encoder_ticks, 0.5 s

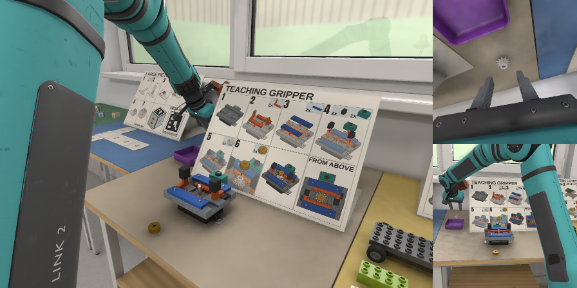R joints -6 23 92 -29 46 62, 935 13 72, 38 -31 -87, 63 78 0, 44. Camera 78 -177 351, 92 19 -35, 20 -98 -1
1980,2310,3097,1717,2576,2755,44

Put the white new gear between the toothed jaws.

1990,2340,3106,1701,2538,2771,44
